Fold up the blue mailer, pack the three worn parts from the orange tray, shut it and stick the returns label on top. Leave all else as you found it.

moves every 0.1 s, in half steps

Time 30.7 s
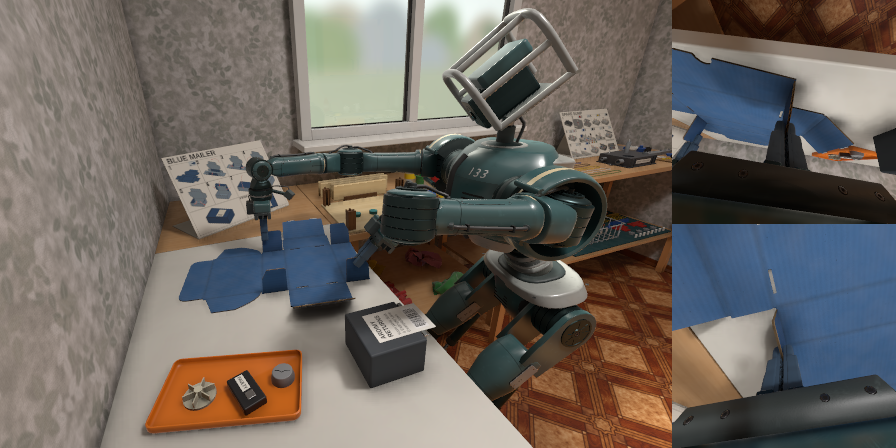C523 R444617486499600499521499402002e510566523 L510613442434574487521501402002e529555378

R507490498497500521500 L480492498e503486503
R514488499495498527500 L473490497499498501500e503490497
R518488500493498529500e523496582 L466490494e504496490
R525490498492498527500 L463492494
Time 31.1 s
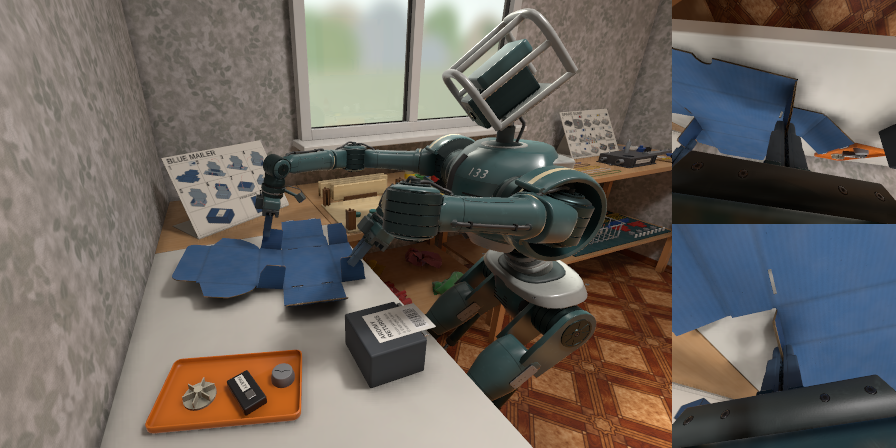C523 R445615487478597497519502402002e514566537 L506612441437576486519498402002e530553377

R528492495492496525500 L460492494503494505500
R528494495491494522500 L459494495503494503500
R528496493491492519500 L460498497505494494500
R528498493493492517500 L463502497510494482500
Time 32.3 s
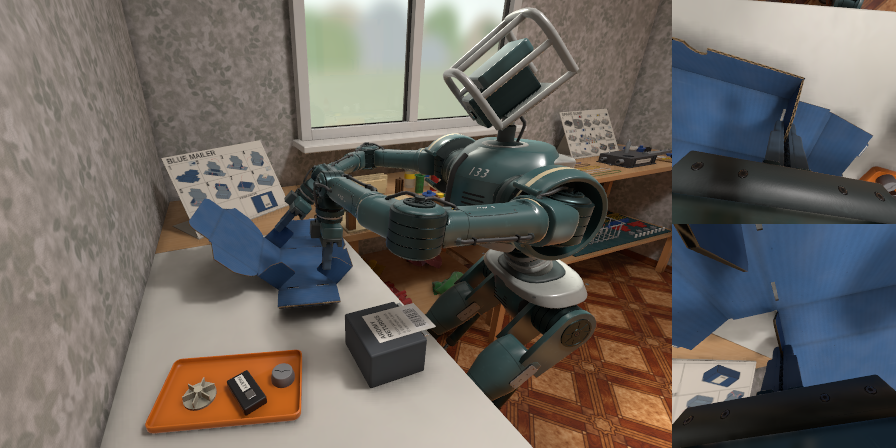C523 R453611489432572488517501402002e527570561 L491613438489599498519500402004e530559372

R521504489499490501500 L492562501508494467500
R521504492499492499500 L496558502507496474500
R518504497497496500500 L494540500502496483500
R521504497497498503500 L499532501501498490500
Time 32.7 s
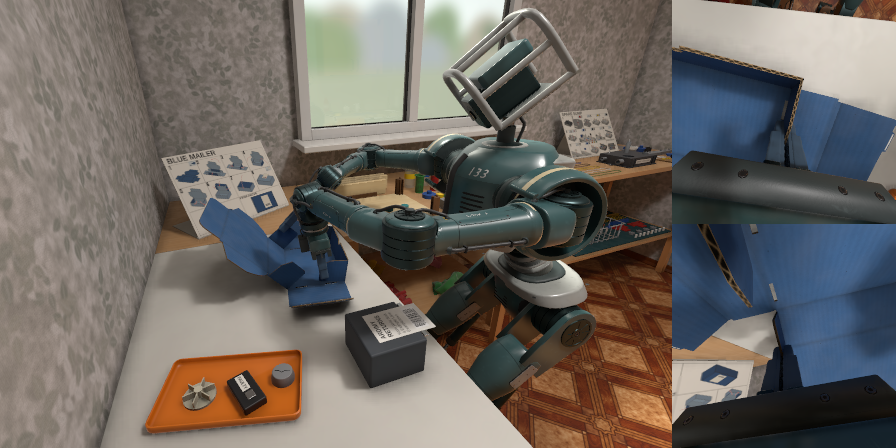C523 R456611489430570486520500402002e529571563 L489619438511599503521501402003e529565376

R524508500499498504500 L499524501498498496500
R530512500499496504500
R534518501497496503500
R538524499499494501500e516504515
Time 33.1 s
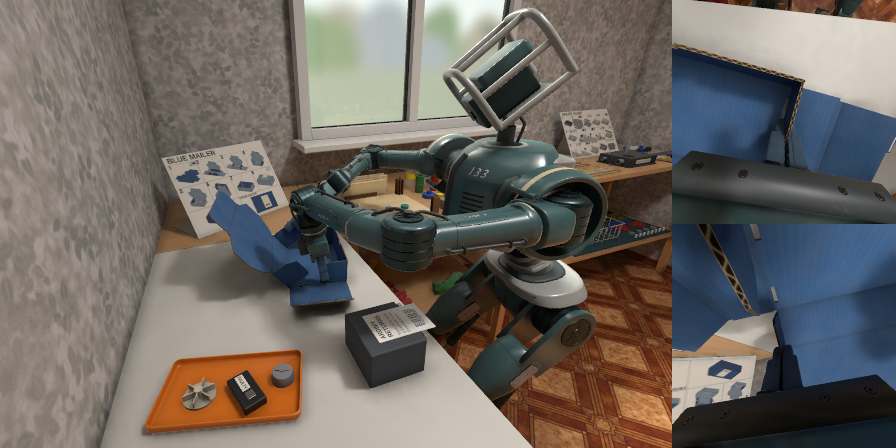C523 R461611490424563486519500402002e533573566 L490621437514599503520500402002e528566377

R537534498499494501500e516506515
R537544498500494503500
R534552498499494501500 L495514503
R530560497499494499500 L495518503499498501500
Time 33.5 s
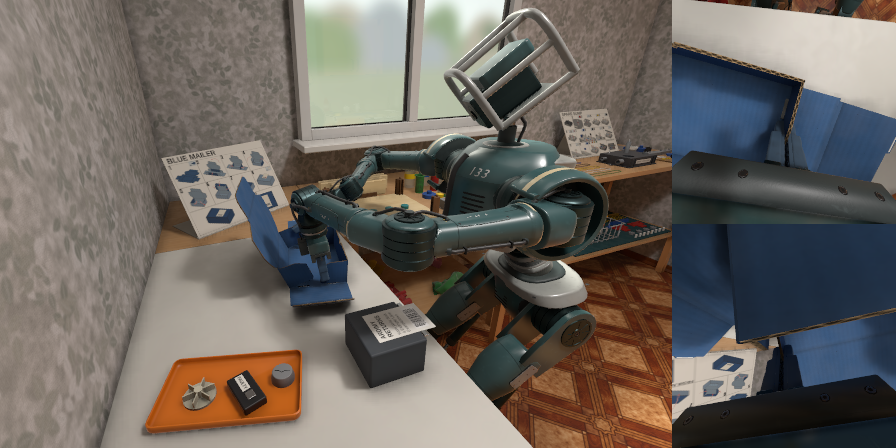C523 R466613491417553484519500402002e537575570 L490621437514599503520500402002e528566377

R520562496501494493500 L495524503
R510560495 L495528503499496501500
R502558494
R498548496503496484500
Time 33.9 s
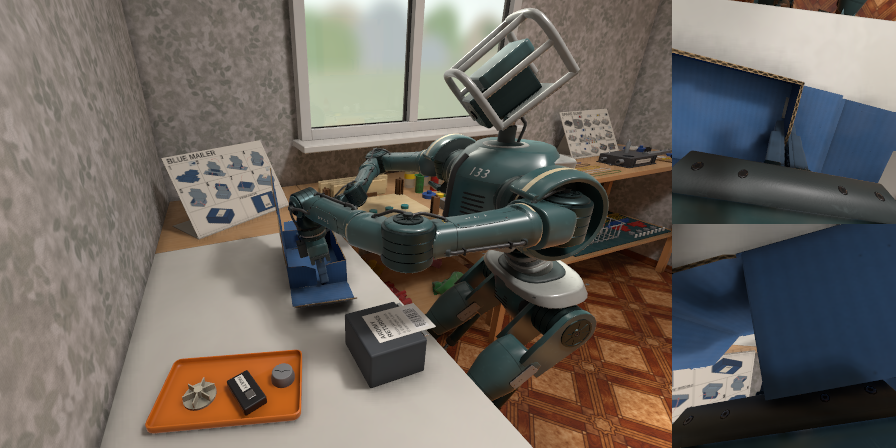C523 R468617491417552482521500402003e538578571 L489622438515599504522501402002e528567378

R499538499
hold
L497518500499502501540
L497518500499502501540
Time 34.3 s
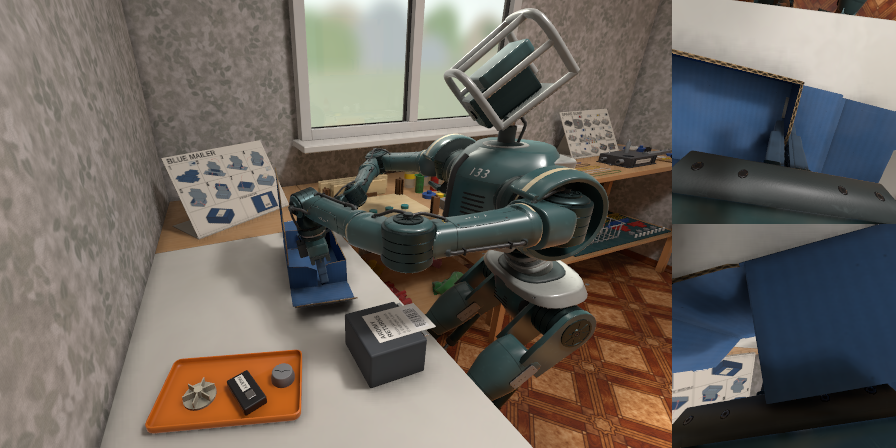C523 R468617491417553482521500402002e538578571 L489623438515599504521500402007e528567378

L497516500499500501540
L497498500499500501540
L497486500499500501539
L497458500498500506500
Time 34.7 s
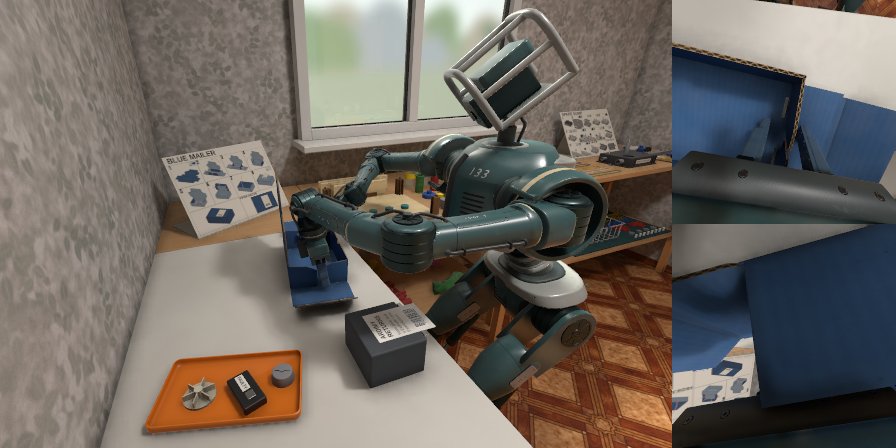C523 R468617491417553482521500402002e538577571 L489623438514599503521500402039e528568378

L499422501497500516500e504446490
L500408494496498526500
L500420479492498533500
L498448451491500537500
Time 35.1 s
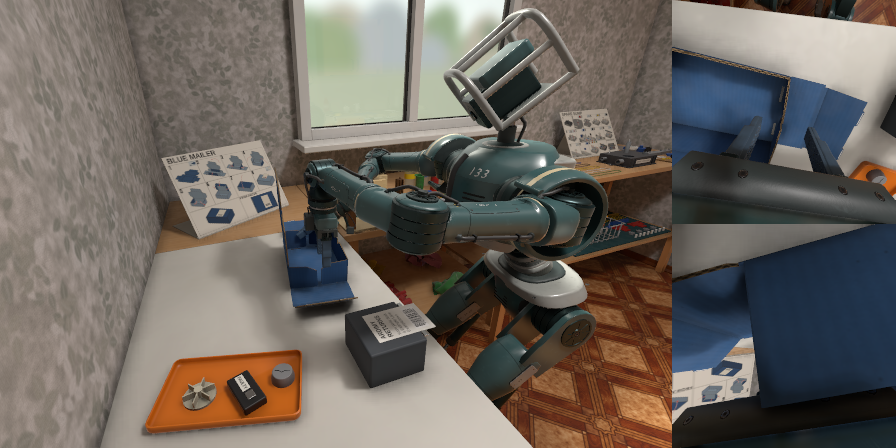C523 R468617491417553482521500402002e538577571 L490604435493600498522500402060e530556373

L498474421491500537500
L499500398495498539500
L502516392501498538500
L503536406506500532500e573524396
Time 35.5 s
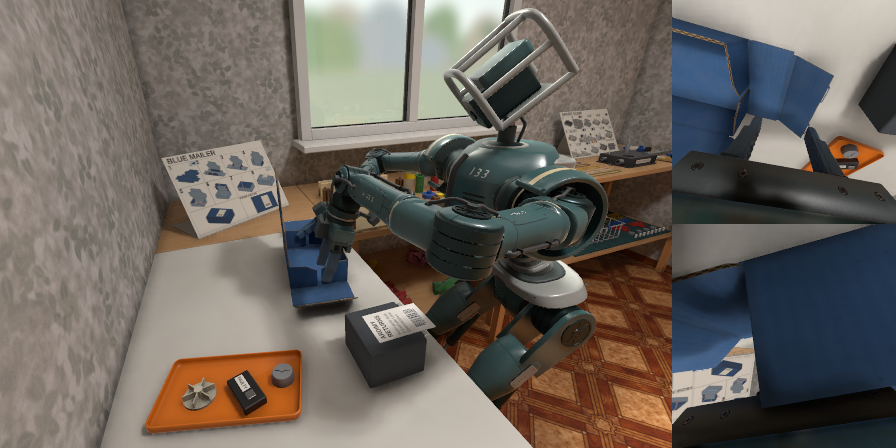C523 R468617491417553482521500402002e538577571 L491604414465594497522505403060e541555352

L501554429513500525500e569534416
L499568459515498516500
L498572485513498506500
L499556501509500502500
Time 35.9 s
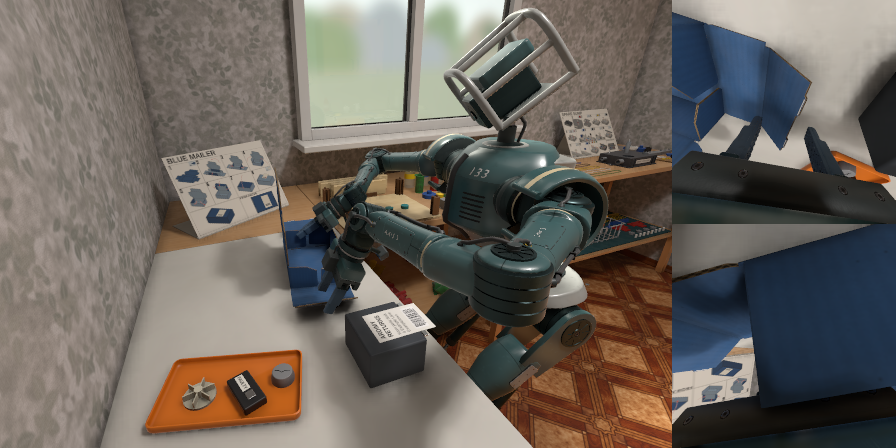C523 R468617491417553482521500402002e538577571 L491617407456589505522516404060e552563340

L499528501
hold
L497502500
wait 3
L494504500
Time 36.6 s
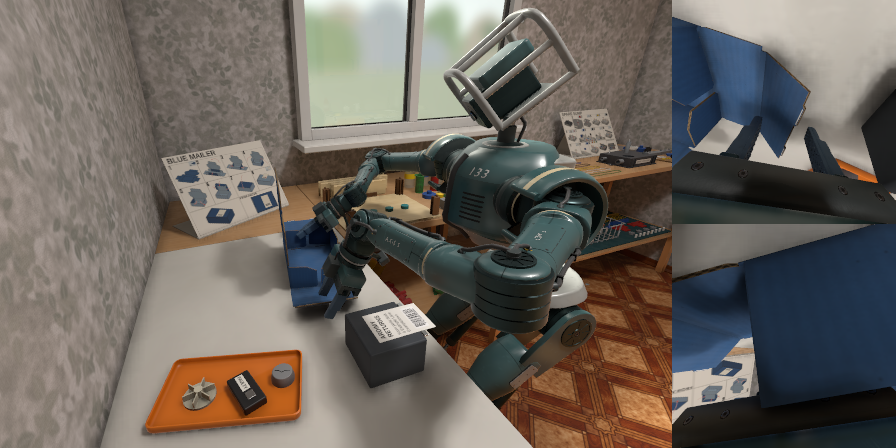C523 R468617491417553482521500402002e538577571 L491619407455589506522517404060e552565339

hold
hold
L497504500501500499460
L495502506501500499460
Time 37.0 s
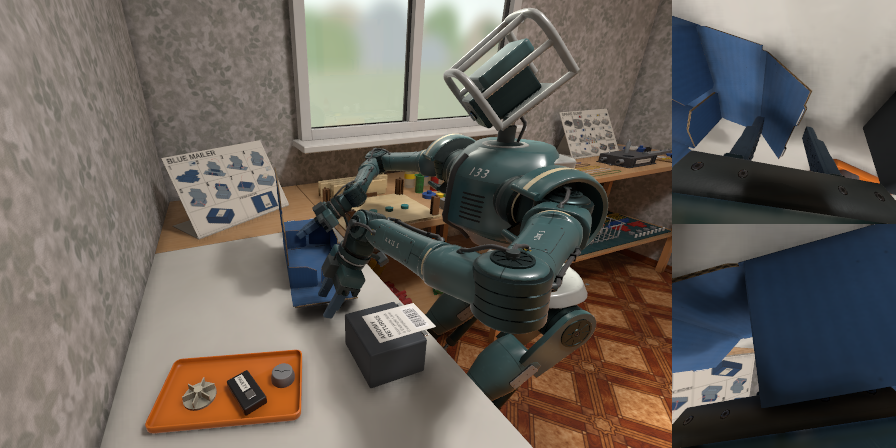C523 R468617491417553482521500402002e538577571 L491619407455589506522517404055e552565339

L494498513501500499460
L493494520501500501460
L493492523501500501463
L492486527503500500500
